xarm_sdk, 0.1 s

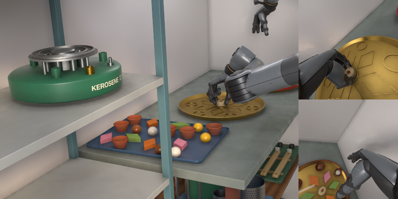R 657 -489 248, -1 1 -100, 77 -64 -2, 96, tips 17 -13 122, 29 106 123, 6 107 125, -18 107 121. L 621 -40 30, 0 0 -100, -100 -8 0, 29, tips 17 -23 123, 26 -69 125, 6 -69 125, -13 -41 60. Base. Camera -270 1459 568, 62 -73 -29, -77 -63 -7
right.set_servo_cartesian([657.2, -488.5, 248.5, -179.1, 0.1, 50.0])
right.set_gripper_position(850)
right.move_thumb(16.8, -12.7, 121.9)
right.move_index(29.1, 106.0, 123.5)
right.move_middle(5.6, 107.0, 124.6)
right.move_ring(-18.0, 106.8, 121.1)
left.set_servo_cartesian([620.6, -40.3, 29.5, -179.8, 0.0, -85.4])
left.set_gripper_position(256)
left.move_thumb(16.8, -23.4, 123.2)
left.move_index(25.5, -69.0, 124.9)
left.move_middle(5.6, -68.6, 124.6)
left.move_ring(-13.4, -41.4, 59.8)
base.move(0.0, 0.0, 0.0)

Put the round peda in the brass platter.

right.set_servo_cartesian([657.1, -488.6, 248.5, -179.1, 0.1, 50.0])
left.set_servo_cartesian([620.7, -40.5, 25.3, -179.8, -0.1, -85.4])
left.move_thumb(16.8, -22.4, 123.2)
left.move_index(25.5, -70.0, 124.9)
left.move_middle(5.6, -69.6, 124.6)
left.move_ring(-13.3, -41.3, 59.8)
